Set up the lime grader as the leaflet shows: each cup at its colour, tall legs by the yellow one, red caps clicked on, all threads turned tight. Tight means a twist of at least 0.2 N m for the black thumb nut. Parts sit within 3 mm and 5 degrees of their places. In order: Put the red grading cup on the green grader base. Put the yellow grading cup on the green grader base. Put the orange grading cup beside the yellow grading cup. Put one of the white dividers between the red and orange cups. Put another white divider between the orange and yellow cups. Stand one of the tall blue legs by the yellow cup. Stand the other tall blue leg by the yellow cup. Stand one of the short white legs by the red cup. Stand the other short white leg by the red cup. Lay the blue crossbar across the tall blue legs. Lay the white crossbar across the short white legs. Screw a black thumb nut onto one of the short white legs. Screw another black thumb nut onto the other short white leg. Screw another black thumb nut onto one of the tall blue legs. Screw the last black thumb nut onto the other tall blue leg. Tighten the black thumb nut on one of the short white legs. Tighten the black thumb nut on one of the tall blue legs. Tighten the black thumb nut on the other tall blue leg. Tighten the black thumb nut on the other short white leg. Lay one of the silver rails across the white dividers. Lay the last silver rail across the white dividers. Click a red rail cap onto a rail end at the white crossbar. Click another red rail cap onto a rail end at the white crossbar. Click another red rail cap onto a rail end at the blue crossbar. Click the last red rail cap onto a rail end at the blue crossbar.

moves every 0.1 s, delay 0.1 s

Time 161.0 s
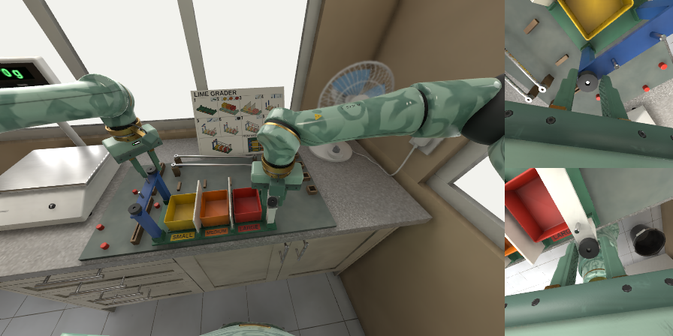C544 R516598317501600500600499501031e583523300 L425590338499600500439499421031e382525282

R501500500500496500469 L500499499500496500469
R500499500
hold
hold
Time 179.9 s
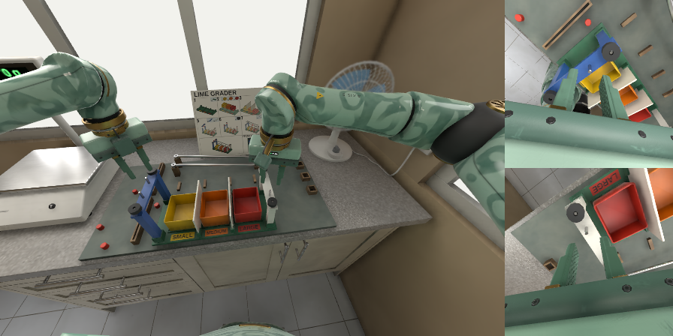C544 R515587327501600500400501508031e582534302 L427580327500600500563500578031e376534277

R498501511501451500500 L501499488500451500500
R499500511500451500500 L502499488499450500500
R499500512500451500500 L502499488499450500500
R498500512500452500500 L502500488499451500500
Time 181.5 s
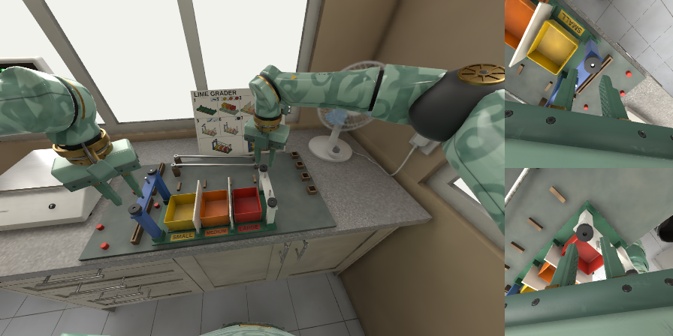C544 R512589347501600500594499467031e568524303 L430580307499600500422499437031e372523266

R500510504500479500500 L501508494500478500500
R500507502500491500500 L501506497500490500500
R500502500 L500502499
hold
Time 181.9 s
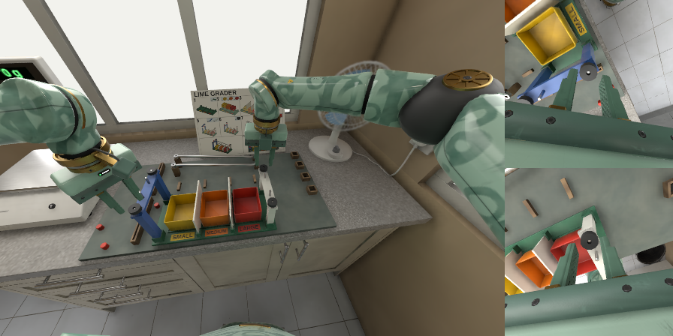C544 R512591349501600499600499493031e566525303 L430582305499600500444499417031e371523265

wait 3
L500500500
L500500500
hold
hold
R500506500 L501506500
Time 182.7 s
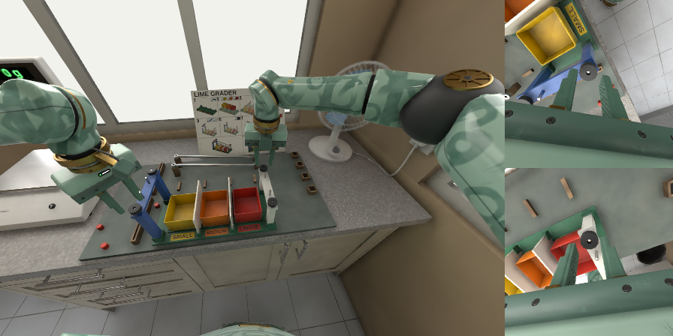C544 R512591349501600500600499493031e566525304 L430582305499600500443499418031e371523265

R501512499 L501513501500500499500
R501515499 L501515501
R500512500 L500512500
R500506500 L500506499
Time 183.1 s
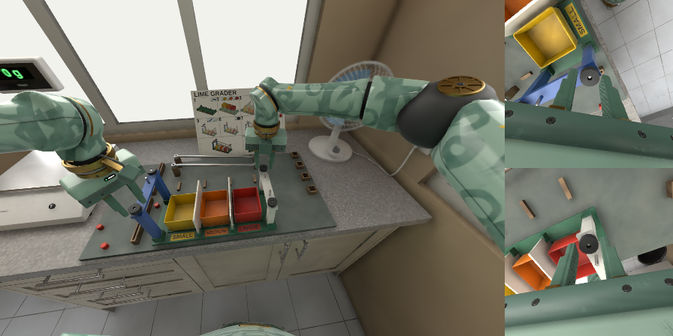C544 R512596349501600499600499493031e566528304 L431587306500600500443500418031e371525266

L500502499
hold
hold
R500500499500499500469 L500499499501500500469
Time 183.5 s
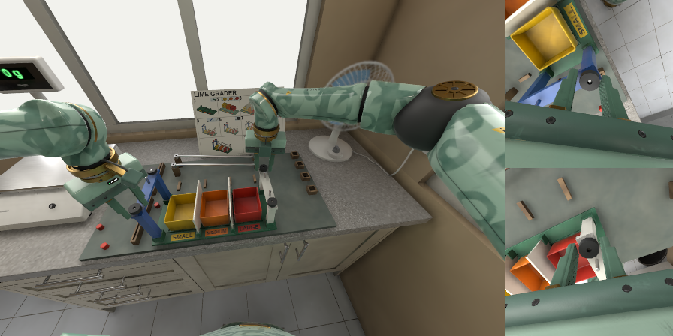C544 R512597349501600500600499493031e566529304 L431589306500600500443500418031e371525266

hold
L500499499500500500500
hold
hold
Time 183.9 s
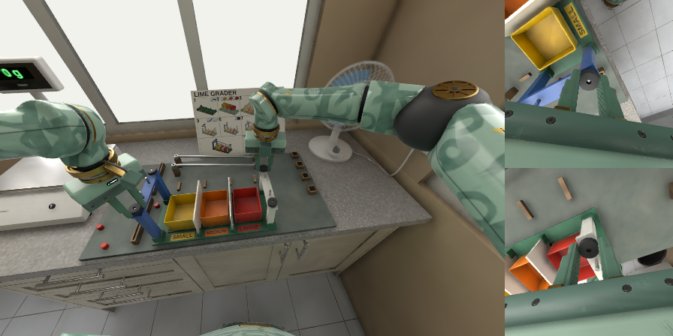C544 R512597349501600500600499494026e566529304 L431589305500600500443500418024e371525265

hold
R500499500500518500500e501506501 L500499500500517500500
R500499500500536500500 L500499500500535500500
R500499500500549500500 L500500500500549500500e500503501
R500499499500555500500 L500500500501555500500
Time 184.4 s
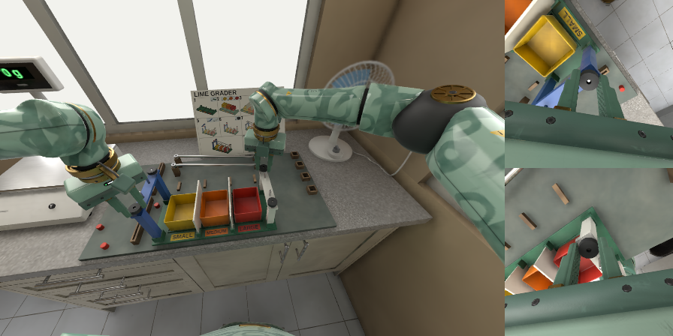C544 R512597349501600499595499469026e566530304 L431588306500600500425500434024e371526266

R500499499500558500500 L500499500501558500500
R500499499499559501500 L501499500501559500500
R500499499499560501500 L501500500501560500500
R500499499499559500500 L500500500501559500500
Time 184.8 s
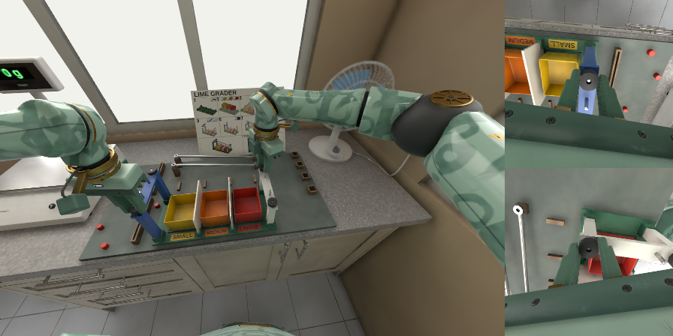C544 R512598349501600499540499408026e567532305 L431589306500600499401500512024e371529266

R500500499499559500500 L500499500501560500500
R500499499499560500500 L500499500501560499500e499504499
R500499499499560501500 L500500500501560500500
R500499499499560501500 L500499500502560500500
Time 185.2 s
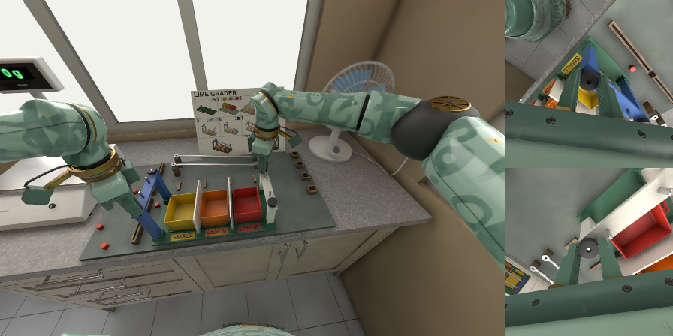C544 R512598349500600500456500410026e568534305 L431589306500600499446501584024e370531266

R499499499499560501500 L501499500502560499500
R499499499499559501500e501510501 L500500500501559499500
R499499499499560501500 L500500500501560499500
R500500499499560502500 L500499500502560499500e499503499
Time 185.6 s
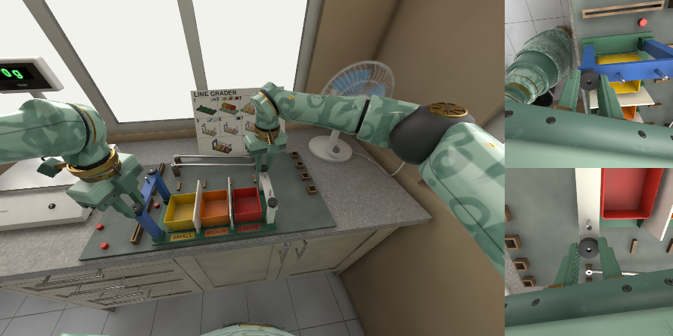C544 R512597349500600501403500477026e569537305 L431589306500600499530501596024e370533267

R499500500499560502500 L501499500502560499500
R499499500499560501500 L501499500502560499500
R499499500499559501500 L501499500501559499500
R500499500500560501500 L500500500501560499500
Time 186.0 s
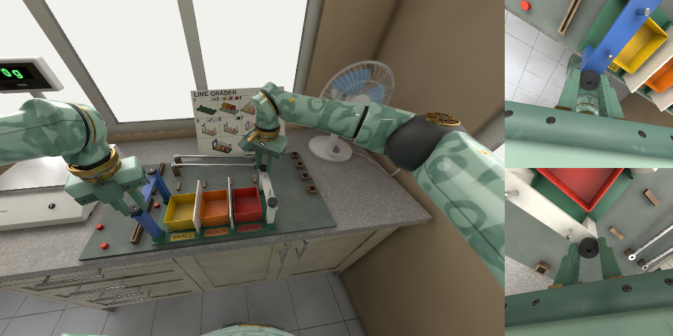C544 R512597349500600500420500560026e569540305 L431589306499600499593501538024e370535267

R500499500500560501500 L500500500501560499500
R500499500500559501500 L500499500501559499500
R500499500500560501500e498513500 L501499500501560499500e498502500
R500499500499559501500 L501499500501559499500
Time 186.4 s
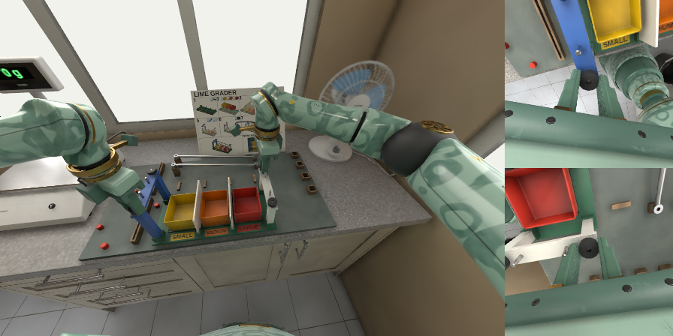C544 R512597349500600501495499600026e569544305 L430589306499600499589500453024e370538267

R500500500499552500500 L501499500501552499500
R500500500500543500500 L500500500501543499500
R500499500500526500500 L500500500501526499500
R500499500
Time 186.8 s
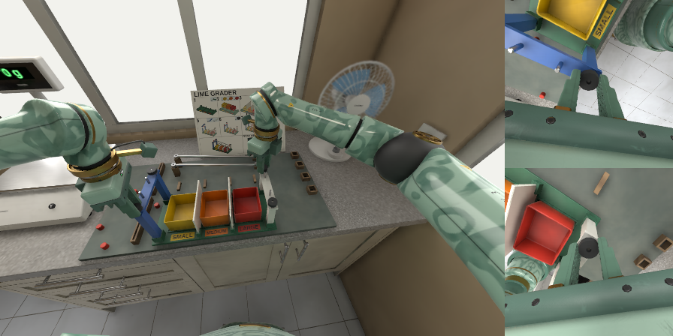C544 R512598349501600501566499575026e568548305 L431589306499600499531499405024e370539267

hold
L501499500501500500500
hold
hold
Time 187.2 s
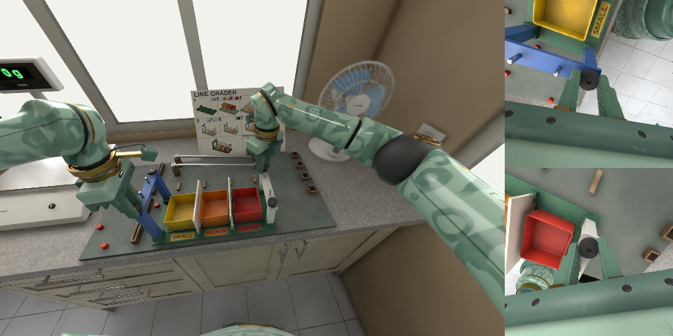C544 R512598349501600501571499570026e568549305 L430589306500600499524499403024e370539267

R500499500500500501510 L500499500501500500510
R500499500500500501505 L500499500501500500507
hold
L500500499500500499500
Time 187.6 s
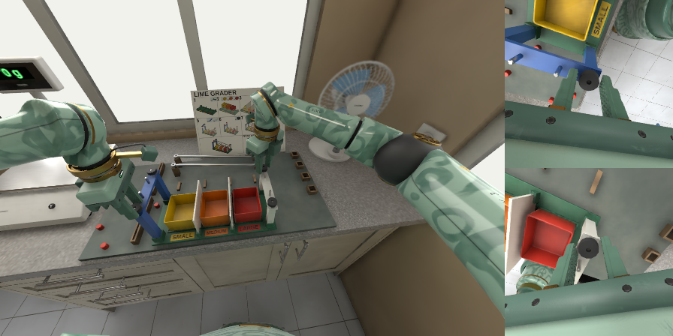C544 R512598349501600500571499570031e568549304 L430589306499600500524500403031e370539267

R500500499500497500500 L500500499500497499500
R500500499500484500500 L500500500500484500500
R500499500501468500500 L501500500500469500500
R501499500501455500500 L501499499500455500500
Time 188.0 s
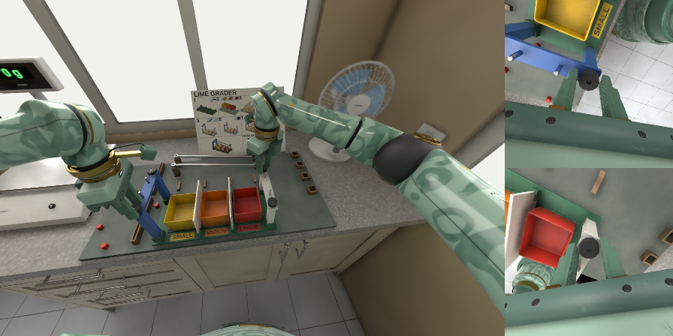C544 R512598349500600500564499577031e568548305 L430589306500600500533500405031e370539267

R501499499501447500500 L500499499500447500500
R500499499501445500500 L500499499499445500500
R500499499501444500500 L500500500499444500500e500492500
R500500499501443499500 L500500500500444500500
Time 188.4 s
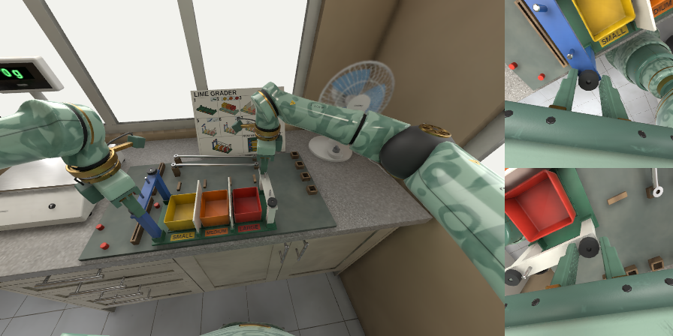C544 R512597349500600501497499600031e569544305 L431589306500600500587500451031e370538267

R500500500501443499500 L500499500500443500500
R499500499500444500500 L500499499499444500500
R500499499500443500500 L500500499499443500500
R500499500501443500500 L501500499500444500500
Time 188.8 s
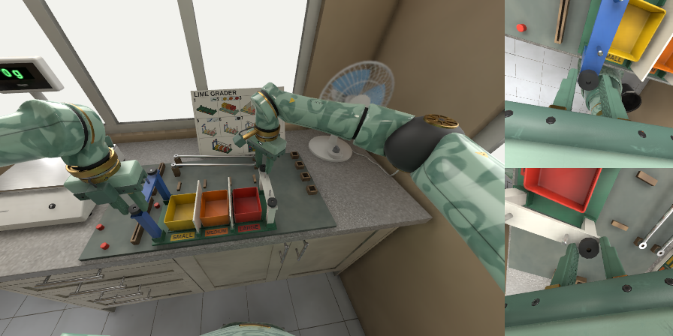C544 R512598349500600501424499565031e569540305 L430589306500600500595500531031e370535266

R500499500501444500500e501496499 L501499500500444500500
R500500499501444500500 L500499500499444500500
R500500499500444500500 L500499500499444500500
R500499500500444500500 L500500499499444500500
